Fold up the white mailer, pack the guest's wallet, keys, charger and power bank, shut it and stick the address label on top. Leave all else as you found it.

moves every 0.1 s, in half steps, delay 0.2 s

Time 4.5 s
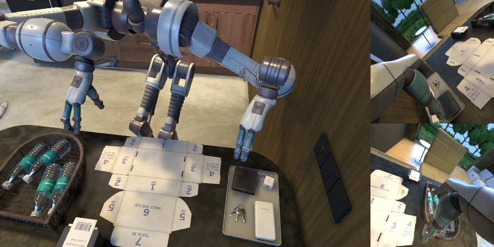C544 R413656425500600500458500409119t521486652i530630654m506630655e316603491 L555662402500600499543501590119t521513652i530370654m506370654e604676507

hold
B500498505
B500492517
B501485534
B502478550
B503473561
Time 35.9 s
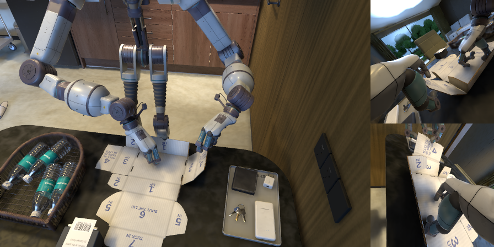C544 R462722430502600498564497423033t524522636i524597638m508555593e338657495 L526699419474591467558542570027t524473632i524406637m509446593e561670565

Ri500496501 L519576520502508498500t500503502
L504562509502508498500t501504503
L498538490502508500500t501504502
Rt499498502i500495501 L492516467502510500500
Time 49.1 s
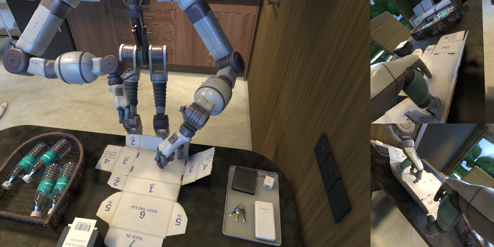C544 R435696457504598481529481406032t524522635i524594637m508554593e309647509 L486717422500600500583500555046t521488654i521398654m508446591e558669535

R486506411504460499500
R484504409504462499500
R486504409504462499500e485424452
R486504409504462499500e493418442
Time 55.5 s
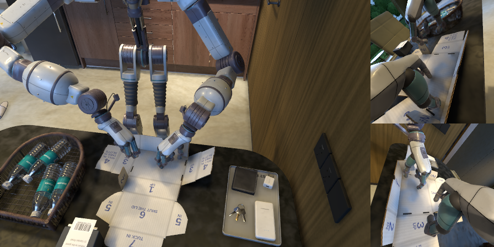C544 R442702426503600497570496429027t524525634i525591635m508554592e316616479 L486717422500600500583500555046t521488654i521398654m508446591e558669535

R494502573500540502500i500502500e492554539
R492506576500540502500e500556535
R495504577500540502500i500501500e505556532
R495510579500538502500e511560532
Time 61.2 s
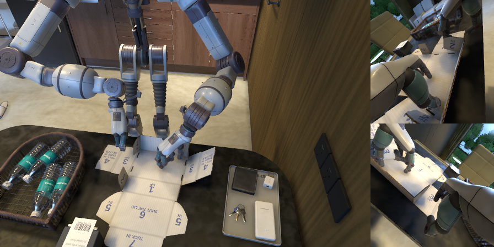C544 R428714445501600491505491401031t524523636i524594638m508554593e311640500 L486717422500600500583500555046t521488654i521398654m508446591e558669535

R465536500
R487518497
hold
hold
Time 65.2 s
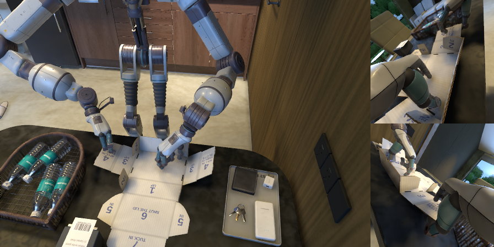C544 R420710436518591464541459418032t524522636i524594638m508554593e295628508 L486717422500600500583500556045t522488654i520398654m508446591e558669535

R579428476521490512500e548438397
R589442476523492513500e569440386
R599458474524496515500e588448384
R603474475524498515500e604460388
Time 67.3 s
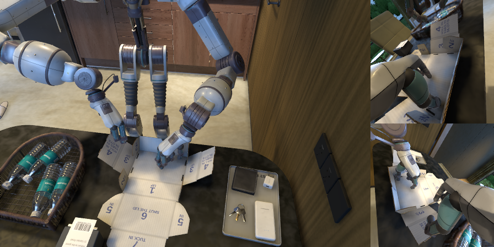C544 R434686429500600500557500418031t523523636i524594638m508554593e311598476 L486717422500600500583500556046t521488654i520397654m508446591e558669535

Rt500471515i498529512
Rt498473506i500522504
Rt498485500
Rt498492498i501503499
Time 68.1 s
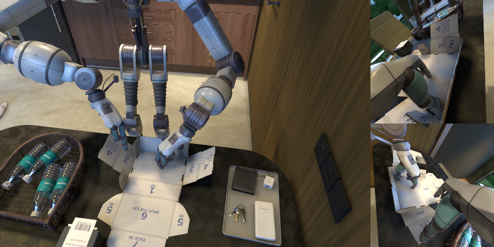C544 R434686429500600500557500418084t522486652i522626654m508554593e311598476 L486717422500600500583500556046t521488654i520397654m508446591e558669535

R508504445500470500500t500513501i500492500
R510504444500470500500t500513500i500493499e525454474
R508506447502470500500t500511500i500493499e530448469
R508504445502470500500t500510500i500493499
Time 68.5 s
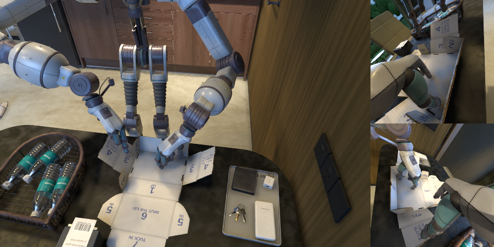C544 R435687421500600500570500429068t522498653i522617656m508554593e315591472 L486717422500600500583500556046t522488654i521397654m508446591e558669535

R507512449504470499500t500511500i500492500
R508510447503470497500t500511500i500490500
R507514449503474497500t500511500i500490500
R506518454506476499500t500510500i500489500
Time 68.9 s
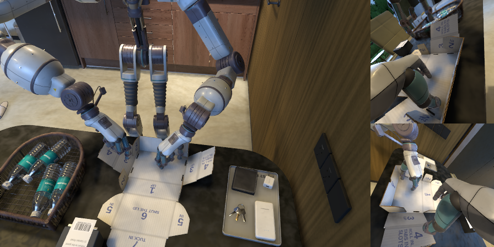C544 R437687411500600501584501446049t521511653i522607655m508554593e324580465 L486717422500600500583500556046t521488654i520397654m508446591e558669535

R505522460508478498500t500509500i500489500
R506524462507478496500t500509500i501489500
R508526461507478496500t500509500i501489500
R508528463507478496500t500509500i501489500e534562494
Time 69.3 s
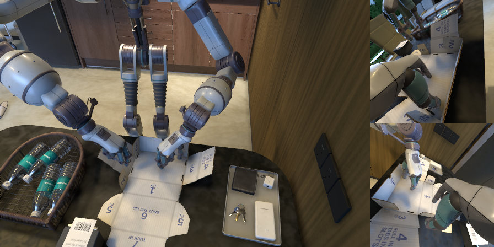C544 R438691402501600506592501462030t521523653i522593655m508554593e329588462 L486717422500600500583500556046t521488654i520397654m508446591e558669535

R507532466508480498500t500509500i501489500
R506534470506482499500t500510500i501490500
R503536479504488499500t500509500i501495500
R503532485504492499500t500503500i500497500
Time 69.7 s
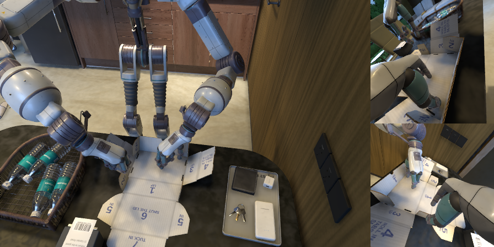C544 R440697395502599512598500478010t521536653i523578655m509554593e336601461 L486717422500600500583500556046t522488654i521397654m508446591e558669535

R503528487502494500500i500499500
R504528491t500503499i500495499m500500499
R503528493500498500500t500501500i500499500m500500499
R501528494t500503499i500497499
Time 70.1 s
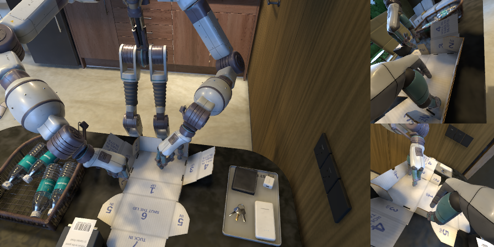C544 R440702393503599513599500483005t521539653i524575655m509554593e341607461 L486717422500600500583500556046t522488654i521397654m508446591e558669535

R501528496t501508498i501493498m500500497
R500530498t500501500i500501500m500500501e508510498
R502530498
R502528498t499496501
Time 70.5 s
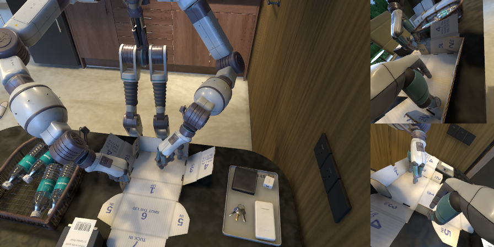C544 R440707393503599514599500483000t522545652i525569653m509554591e343610461 L486717422500600500583500556046t522488654i521397654m508446591e558669535

R502528498
R499526496
R501518496
R502510498
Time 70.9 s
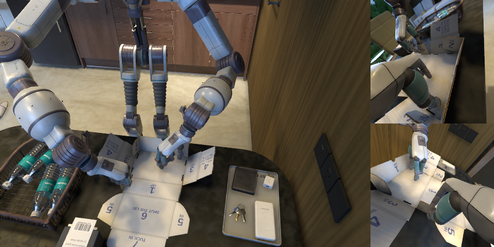C544 R440712393503599513599500483002t521542653i524574654m509554593e345613462 L486717422500600500583500556046t522488654i520397654m508446591e558669535

hold
Rt500501500
Rt500504500i500497500
hold
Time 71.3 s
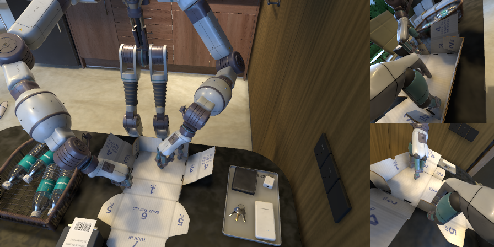C544 R440713393503599513599500483002t521542653i524574654m509554593e345614462 L486717422500600500583500556046t522488654i520397654m508446591e558669535

Rt500504500i500497500
Rt500504500i500497500
Ri500497500
Rt500504500i500496500
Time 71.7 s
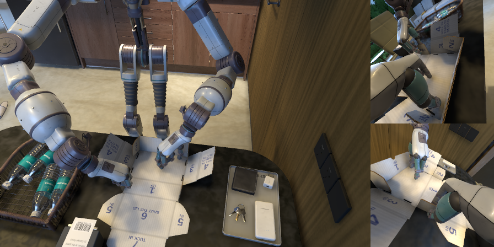C544 R440713393503599513599500483000t521546653i524570655m509554593e345614462 L486717422500600500583500556046t522488654i520397654m508446591e558669535

Rt500499500i500496500
Rt501504498i501496498m500500499
Rt501511496i502491496m500499496
Rt502517494i503487494
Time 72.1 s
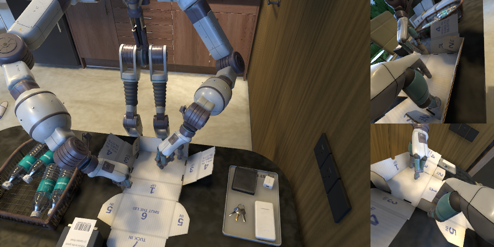C544 R440713393503599513599500483000t521547653i525567655m509554593e345614462 L486717422500600500583500556046t521488654i520397654m508446591e558669535

Ri502487495m500500496
Rt501514495m500500496
Rm500500496
Rm500500496
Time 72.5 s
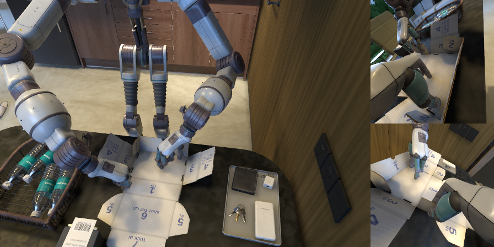C544 R440714393503599513599500483000t522549652i525567654m509554587e345614462 L486717422500600500583500556046t522488654i521397654m508446591e558669535

R500502498m500500496
R501492504
R503482512m500500496
R506478517
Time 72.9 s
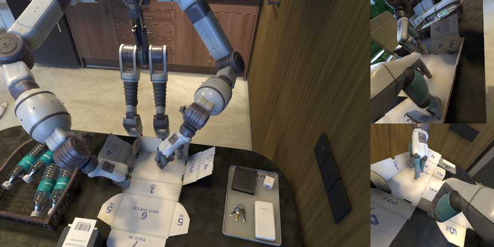C544 R440713393503599513599500483000t521549652i525567654m509554583e344613462 L486717422500600500583500556046t522488654i521397654m508446591e558669535

R507480521500500500500
R507482523492500502500i502486495m500502498e473466500
R508480525482500504500
R508484527473500506500
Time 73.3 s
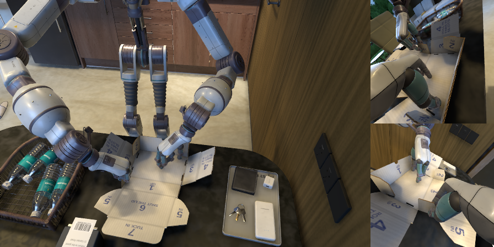C544 R441709398502599510598500483000t521549652i525568654m509555580e339609462 L486717422500600500583500555046t521488654i521398654m508446591e558669535

R510488526468500505500
R508492525470498505500e490432490
R509494521474498504500e503434485
R509496521476498503500
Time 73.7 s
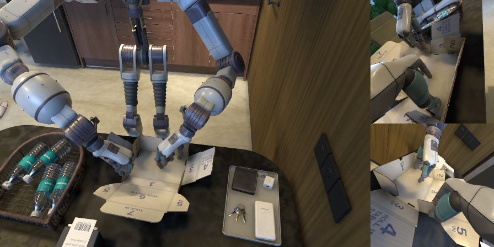C544 R442707402498599489598500482000t521549652i525567654m509556579e334596461 L486717422500600500583500555046t521488654i522398654m508446591e558669535

R510500524479498505500
R510500524480498504500t503514495
R509502521480500502500
R507506523474500504500
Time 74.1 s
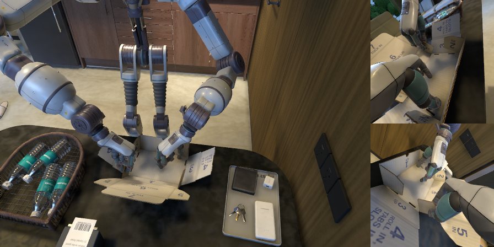C544 R442706406495596473599501483000t521549652i525567654m509556578e332593462 L486717422500600500583500555046t521489654i522398654m508446591e558669535

R508510527468500505500
R509514529464500506500
R506518527464500506500
R506520527469500507500
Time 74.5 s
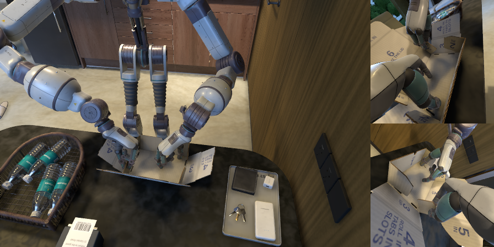C544 R443706410492588453599500483000t520549652i525568654m509556578e323612472 L486717422500600500583500555046t521489654i522398654m508446591e558669535

R506524527475500506500
R506522519484498504500
hold
R502512498498500500500
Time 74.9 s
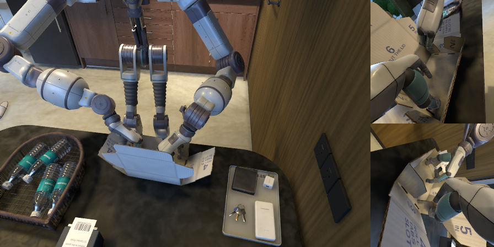C544 R444708415489577437599500483000t520550652i525568654m509556578e321626480 L486717422500600500583500555046t521488653i522398654m508446591e558669535

hold
Rt505514496
Rt505515495i503484494 L504532501
R503514503502500502500t505522492i504478490 L504520501
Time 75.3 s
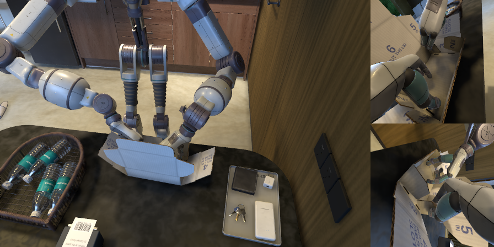C544 R444708415490576436599499483000t521550652i525568654m509556578e321627481 L486717422500600500583500555046t521488654i522398654m508446591e558669535

R502518510t505522491i504477490 L504504501t501501500
Rt505522491i503476489 L506468499497498503500i500497501m500500501
R501514504 L507424496494494508500t501503500i500497501e517490513
L512396497492490512500t500504500i500497500m500500502e522486516
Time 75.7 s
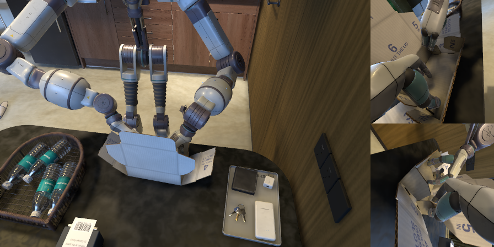C544 R445709416489576436599499483000t522550652i529567655m509556578e320628482 L486715422499600499583501556048t521488654i521395654m508446591e559669535

L517398502493488516500i500498500e523486519
L542412503496486519500e530484534
L569430507499482525500
L591456512503480530500
